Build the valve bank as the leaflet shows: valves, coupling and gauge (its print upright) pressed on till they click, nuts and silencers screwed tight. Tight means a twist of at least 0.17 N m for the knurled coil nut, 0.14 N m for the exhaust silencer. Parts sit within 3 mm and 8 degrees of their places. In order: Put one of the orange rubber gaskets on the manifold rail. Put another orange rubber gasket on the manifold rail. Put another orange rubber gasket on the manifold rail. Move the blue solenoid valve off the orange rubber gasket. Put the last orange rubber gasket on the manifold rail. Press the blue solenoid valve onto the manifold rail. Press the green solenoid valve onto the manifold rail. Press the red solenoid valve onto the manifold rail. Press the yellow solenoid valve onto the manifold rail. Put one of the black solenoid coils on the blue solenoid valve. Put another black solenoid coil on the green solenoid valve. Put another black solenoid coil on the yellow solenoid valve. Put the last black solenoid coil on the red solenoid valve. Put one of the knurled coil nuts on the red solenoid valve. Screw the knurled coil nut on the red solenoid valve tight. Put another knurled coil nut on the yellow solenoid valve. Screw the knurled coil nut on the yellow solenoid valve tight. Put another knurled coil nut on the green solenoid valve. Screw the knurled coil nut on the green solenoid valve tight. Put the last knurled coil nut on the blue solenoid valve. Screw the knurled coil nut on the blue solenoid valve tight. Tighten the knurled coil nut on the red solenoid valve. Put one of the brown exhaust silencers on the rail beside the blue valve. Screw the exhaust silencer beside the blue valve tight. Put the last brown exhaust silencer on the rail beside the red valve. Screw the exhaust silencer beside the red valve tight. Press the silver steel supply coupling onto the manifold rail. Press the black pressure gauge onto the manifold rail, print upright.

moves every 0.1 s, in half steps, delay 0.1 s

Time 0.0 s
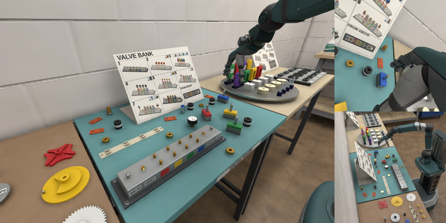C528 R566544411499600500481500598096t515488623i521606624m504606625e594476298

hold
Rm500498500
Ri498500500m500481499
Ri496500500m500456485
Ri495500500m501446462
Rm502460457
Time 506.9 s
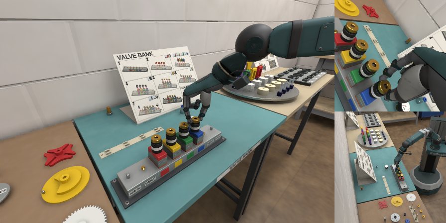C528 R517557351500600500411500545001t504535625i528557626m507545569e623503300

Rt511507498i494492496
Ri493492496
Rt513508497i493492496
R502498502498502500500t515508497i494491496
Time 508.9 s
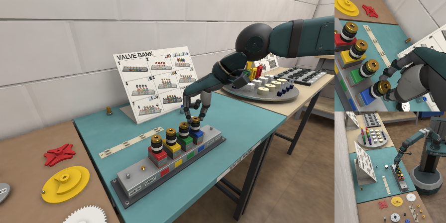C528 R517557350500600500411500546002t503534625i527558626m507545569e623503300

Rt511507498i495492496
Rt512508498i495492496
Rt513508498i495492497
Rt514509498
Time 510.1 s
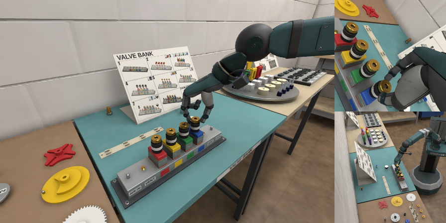C528 R517557350500600500411500546015t513525624i518566626m507545569e623503300

hold
Rt499500500i501500500
Rt500501500i499501500m500499503
Rm500499505
Ri498499500
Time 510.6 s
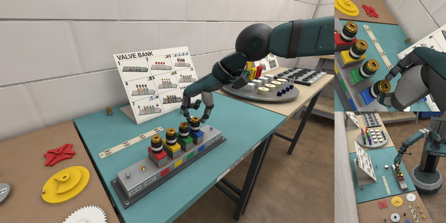C528 R517557351500600500411500546016t514525624i517567626m507544570e623503300

Rt501504501i499495500
Ri500494500
Rt501505500i501494500
Rt500502499i500498499
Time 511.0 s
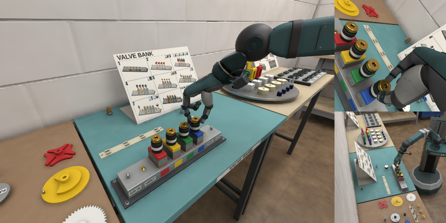C528 R517557350500600500411500546011t515527625i515564626m507544574e623503300

Rt501506498i501494498m500500499
Rt501510497i501491497m500500497
Rt501512497i502489497
Rm500500497
Rm500500497
Rm500500497
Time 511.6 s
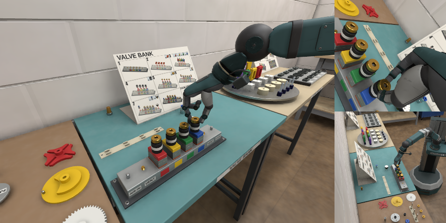C528 R517557351500600500411500546009t515529624i516562625m507544570e623503300

Rm500500497
hold
Rm500500497
hold
Rm500500497
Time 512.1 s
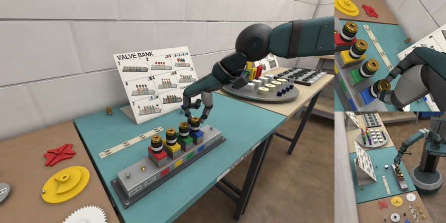C528 R517557351500600500411500546010t515529624i516562625m507544566e623503300

hold
Rm500501498
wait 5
Rt501509498i501491498m500500501
Rt500499500i500501500m500500502
Rt499495500i500505500m500500503
Rt495496500i504504500
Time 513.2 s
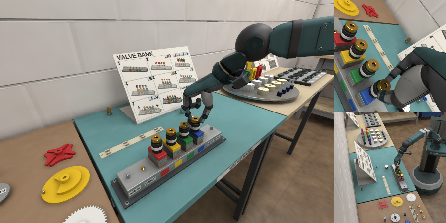C528 R517557351500600500411500546012t515528624i516564626m507545565e623503300

Rt490500500i510500500m500500502
Rt486505500i513495500m500500502
Rt488507500i511493500
Rt495508500i504492499m500500502
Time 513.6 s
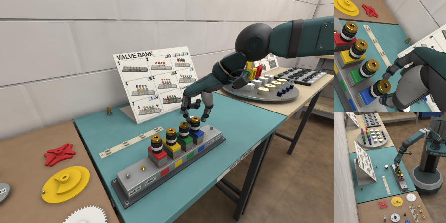C528 R517557351500600500411500546012t503528625i528563626m507545568e623503300

Rt504510499i497490498
Rt509512499i493488497
Rt511507500
Rt510507499i495492497m500500501
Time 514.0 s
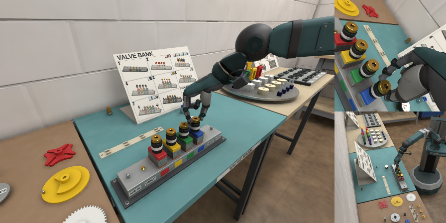C528 R517557351500600500411500546001t502535624i529557625m507545569e623503300

Rt510507499i495492497
Rt510507498i494492496
Rt511507498i494492496
Rt513508497i494492496
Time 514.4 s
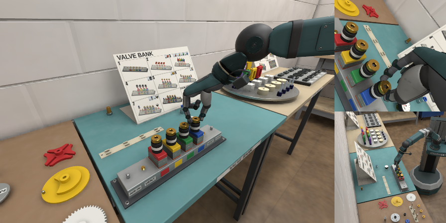C528 R517557350500600500411500546004t503533624i524558625m507545570e623503300

Rt514509498i495492497
Rt514509498i495492497
Rt514510498
Rt511498501i496503500
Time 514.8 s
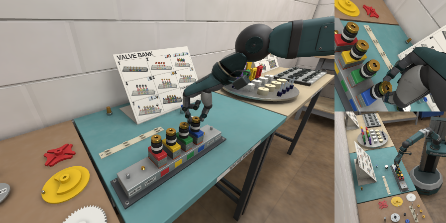C528 R516557350500600500411500546008t505529624i518559625m507545570e623503300

Rt511497500i497506500
Rt510496500i498507500
Rt502497500i502503500
Rt493499500i508501500
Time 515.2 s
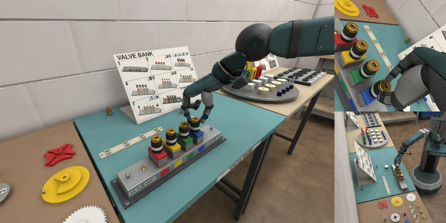C528 R517557350500600500411500546015t515526624i516566625m507545570e623503300

Rt487504500i513496500
Rt486507500i513493500
Rt492508500i507492500
Rt501509500i500491499
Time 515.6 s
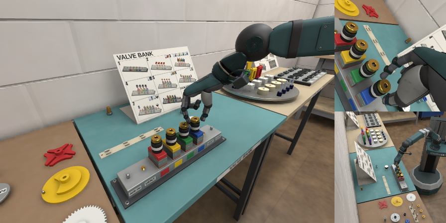C528 R517557351500600500411500546007t500530625i531560626m507545570e623503300

Rt507511499i494489497
Rt510511498i493488496
Rt510507499i495492497
Ri495492497
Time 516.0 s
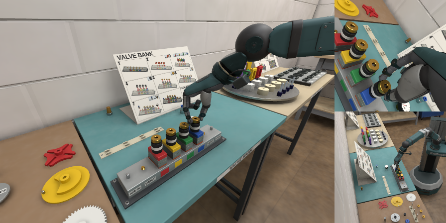C528 R517557351500600500411500546001t503535624i529557625m507545570e623503300

Rt509507499
Rt509507499i494492497
Rt510507499
Rt511507498i495492496
Ri496492496
Rt512508498i496492496
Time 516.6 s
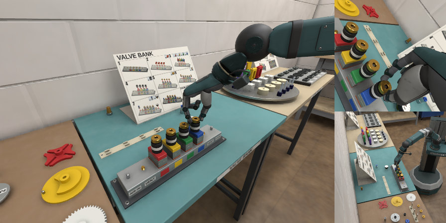C528 R517557350500600500411500546004t504533624i524558625m507545570e623503300

Ri496492497
Rt508507499i498494498
Rt505500500i500501499
Rt503494501i502506500
Rt504494501
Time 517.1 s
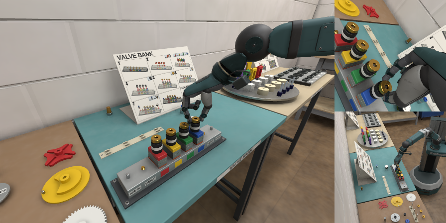C528 R517557350500600500411500546007t505531624i523561625m507545570e623503300

Rt504495501i498505501
Rt505497500i495503500
Rt506498500i493502500
Rt499500500i501500500
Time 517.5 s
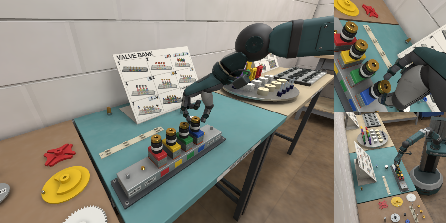C528 R517557350500600500411500546016t511525625i520567625m507545570e623503300

Rt500501500i499501500m500499502
Rt503501500i497501500m499499504
Ri496501500
Rt503496500i497505500
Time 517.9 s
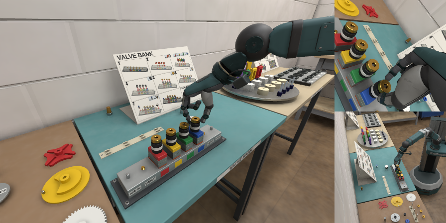C528 R517557351500600500411500546015t514525625i516568625m506544573e623503300

Rm500500501
hold
Ri500501500
R500494498
R496480493500498500500
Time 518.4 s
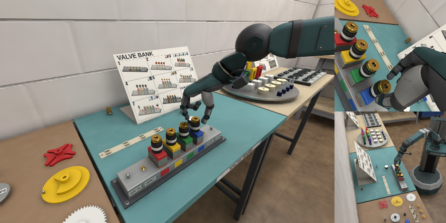C528 R517557350500600500411500546022t515522625i515572625m506544574e623503300

R490468482500496500500
R482464463500494500500
R475466448500492500500
R469468439500490500500
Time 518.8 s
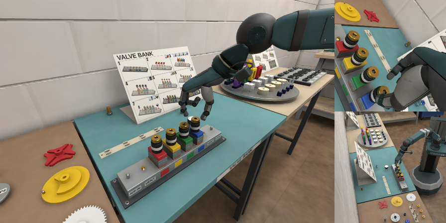C528 R515552347500600500410500544022t515521625i515572625m506544574e622503299

R469472439500488500500
R474480446500490500500
R483486459500494500500
R491494477
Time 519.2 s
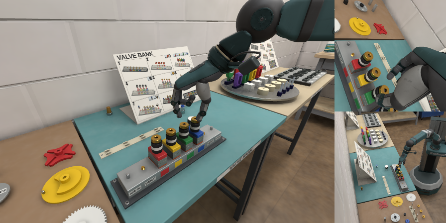C528 R509546334500600500407500536022t515521625i515572625m506544574e619505295

hold
R498500498500500500500
hold
R500500500
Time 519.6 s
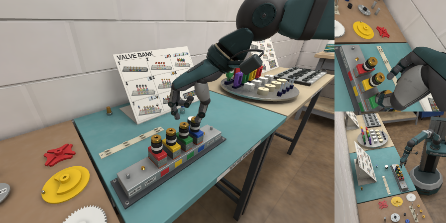C528 R508545332500600500407500536022t515521625i515572625m506544574e618505294

B503500500
B514500500
B529500500
B542500500
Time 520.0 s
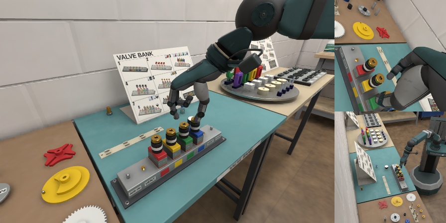C528 R505545332500600500407500536022t515521625i515572625m506544574e613505293

B545500500
B537500500
B521500500
hold
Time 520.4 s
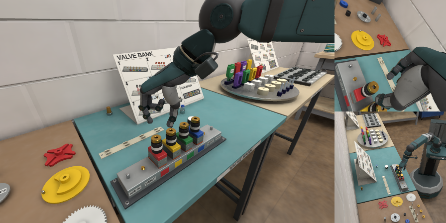C528 R489546329500600500407500536022t515521625i515572625m506544574e600505291

hold
hold
hold
R498514500
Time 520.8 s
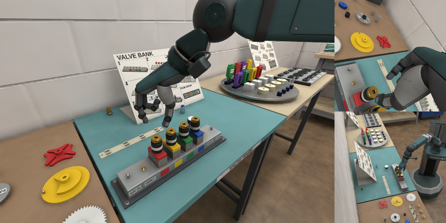C528 R488545329500600500407500536022t515521625i515572625m506544574e599505290

R498526500
R498528500
R500520500
R502510500
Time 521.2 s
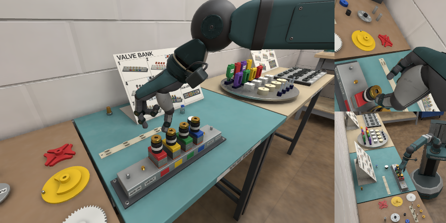C528 R488550329500600500407500536022t515521625i515572625m506544574e599505290

R500508500
hold
hold
hold
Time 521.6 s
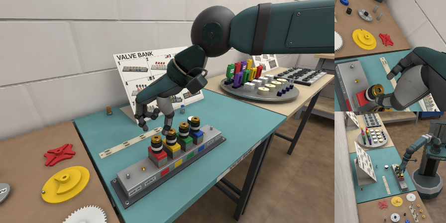C528 R488551329500600500407500536022t515521625i515572625m506544574e599505290

R502514500t500502500i500499500
R502528500t500506499i500495499m500500499
R500532500t500501500i500499500m500499500
R500524500i500499500m500500501
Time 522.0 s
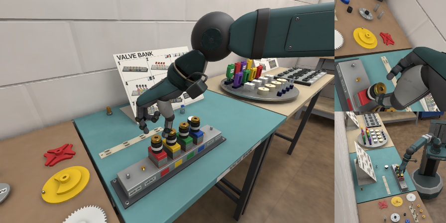C528 R488555329500600500407500536017t515525624i515570625m506544574e599504290

R500514500m500500501
hold
hold
Rt500506500i500496500
hold
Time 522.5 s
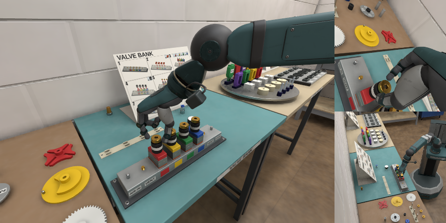C528 R488557329500600500407500536019t515523625i515570625m506543574e599504290

Rt500506500i500495500
Rt500501500i500495500
Ri500495500
Ri500495500
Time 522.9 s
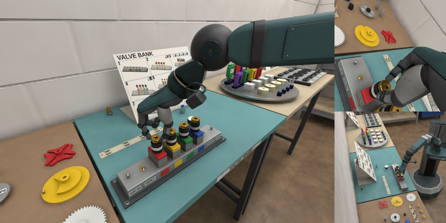C528 R488557329500600500407500536011t515527625i516564625m506543574e599504290

Rt500503499i500499499
Rt500507498i500496498m500500499
Rt501511497i501492497m500500497
Rt501512497i501490497
Rm500500497
Rm500500497
Rm500500497
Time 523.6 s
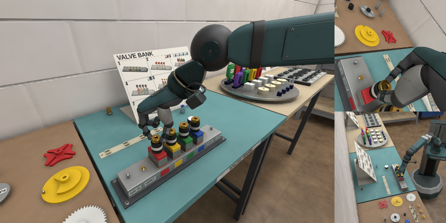C528 R488557329500600500407500536009t515529624i515562625m506544571e599504290

Rm500500497
hold
Rm500500497
hold
Rm500500497
hold
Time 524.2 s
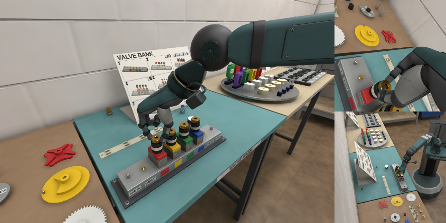C528 R488557329500600500407500536009t515529624i515562625m506544566e599504290

Rm500501497
hold
hold
Rt501505499i501495499m500499502
Rt500496500i500504500m500499503
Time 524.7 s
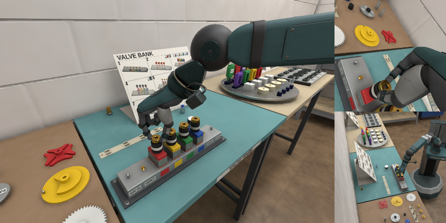C528 R488557329500600500407500536010t515529624i515562625m507545563e599504290

Rt498495500i501505500m500499504
Rt493497500i506503500m500500503
Rt488502500i511498500m500500503
Rt486506500i513494500
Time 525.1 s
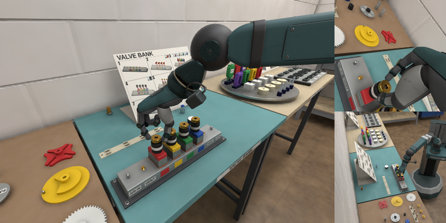C528 R488557329500600500407500536015t508525624i522566625m507544568e599504290

Rt491508500i509493500m500500502
Rt499509500i502492499
Rt507511499i496489497
Rt509512498i493488496
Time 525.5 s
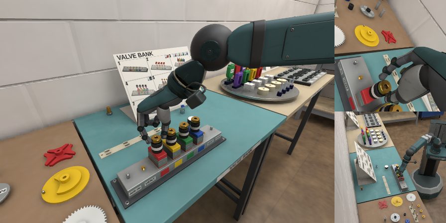C528 R488557329500600500407500536000t502534625i529556624m507544569e599504290

Rt510507500i495492498m500500501
Rt510506499i495493497
Rt510506499i495493497
Rt511507498i494493496
Rt512507498i494493497
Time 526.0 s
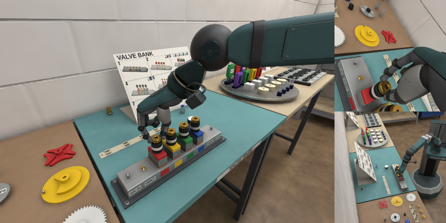C528 R488557328500600500407500536002t503534624i526557625m507544570e599504290

Rt513508498i494493497
Rt515508498i495492497
Rt516509498i496492497
R503498504i497492497
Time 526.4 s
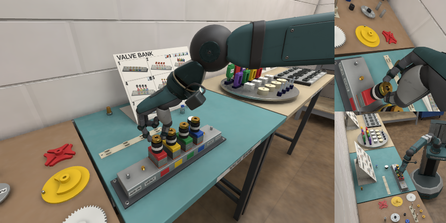C528 R488557328500600500406500535006t502531623i519559625m507544570e599504290

Rt513497501i497504500
Rt513495501i498507500m500500501
Rt511496501i499506500
Rt499498500i504503500
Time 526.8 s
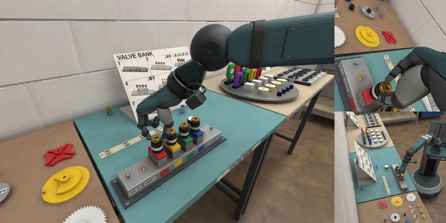C528 R488557328500600500407500536014t514525624i516565625m507544571e599504290

Rt490501500i509499500
Rt486505500i512495500
Rt488507500i511493500
Rt496508500i505493500
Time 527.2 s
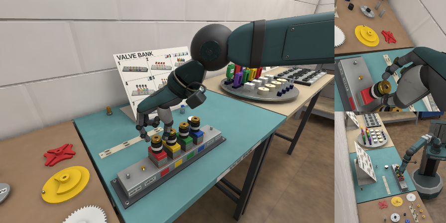C528 R488557328500600500407500536009t501529625i529562625m507544571e599504290

Rt504510499i498491498
Rt509512499i493488497
Rt510507499i494491497
hold
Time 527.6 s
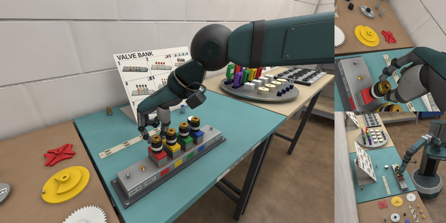C528 R488557328500600500407500536000t502535624i528556625m507544571e599504290

Rt510507499i496493497
Rt510507499i496493497
Ri495493497
Rt511507498i495493496
Rt512507498i495493496
Rt513508498
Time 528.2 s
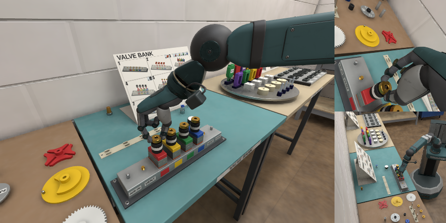C528 R488557328500600500407500535003t503533623i523558624m507544571e599504290

Ri496493497
Rt510509498i497492497
Rt509504500i498497499
Rt507497501i500504500
Rt506494501i501507500
Rt507494501i500506500
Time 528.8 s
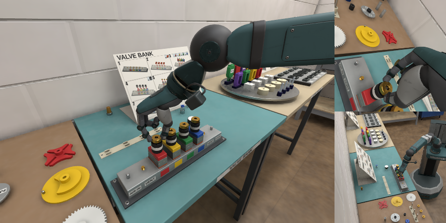C528 R488557328500600500406500535007t503530623i521560624m507544571e599504290

Rt506496500i498503500
Rt506498500i496502500
Rt505499500i495501500
Rt499500500i500500501
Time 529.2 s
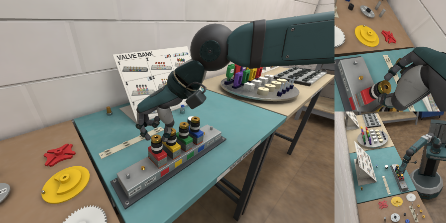C528 R488557328500600500407500536016t513524624i518566624m507544571e599504290

Rt501501500i499501501m500500502
Ri498501501m500500503
Rt502497500i497505500
R501488506i499504500
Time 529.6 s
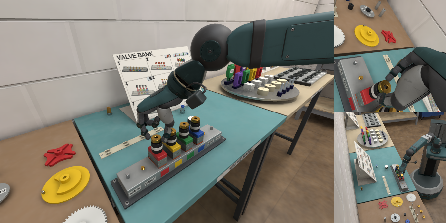C528 R488557328500600500407500536016t514525624i516568625m507543573e599504290

R501472514500502500500
R502468538500506500500
R502474567500510500500
R503486585500512500500
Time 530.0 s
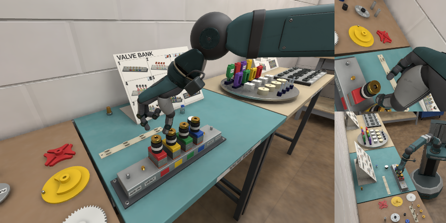C528 R488552336500600500408500539021t515522624i515571625m507544574e598508294

R507496593500514500500
R509502582500512500500
R510504567500510500500
R507502542
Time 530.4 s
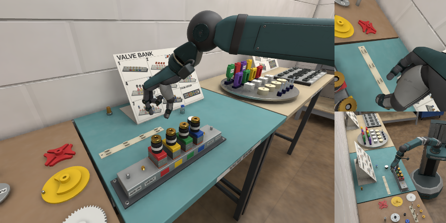C528 R490551351500600499411500546021t515522624i515571625m507544574e595515300

R504500520
hold
hold
R500500500
hold
